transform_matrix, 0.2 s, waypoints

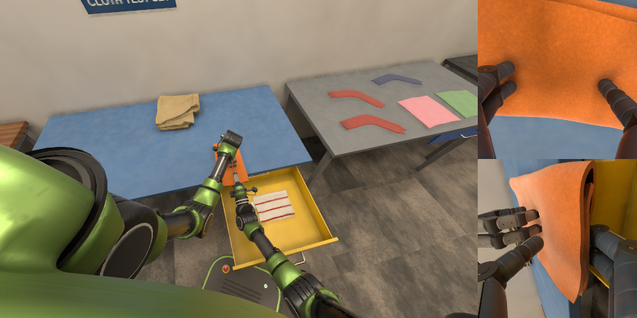R 518 200 814, 75 50 -42, -35 -24 -91, 30, tips 0 -24 145, 12 24 146, -12 23 146. L 622 267 825, 1 0 -100, 81 59 0, 90, tips 0 54 146, 12 -53 147, -12 -53 147. Base. Head 20 55. Camera 101 26 1633, 54 20 -82, 34 -94 0
right matrix: 0.556 -0.351 0.753 0.518 -0.831 -0.236 0.504 0.200 0.001 -0.906 -0.423 0.814; gripper: 0.030; thumb: 0.000 -0.024 0.145; index: 0.012 0.024 0.146; middle: -0.012 0.023 0.146
left matrix: -0.587 0.810 0.006 0.622 0.810 0.587 -0.003 0.267 -0.005 0.003 -1.000 0.825; gripper: 0.090; thumb: 0.000 0.054 0.146; index: 0.012 -0.053 0.147; middle: -0.012 -0.053 0.147
base: 0.000 0.000 0.000
head: 0.349 0.959

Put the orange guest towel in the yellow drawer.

right matrix: 0.556 -0.351 0.754 0.517 -0.831 -0.237 0.503 0.199 0.002 -0.906 -0.423 0.811; gripper: 0.023; thumb: 0.000 -0.020 0.145; index: 0.012 0.020 0.146; middle: -0.012 0.019 0.146
left matrix: -0.586 0.810 0.005 0.622 0.810 0.586 -0.001 0.267 -0.004 0.004 -1.000 0.822; gripper: 0.091; index: 0.012 -0.055 0.147; middle: -0.012 -0.055 0.147
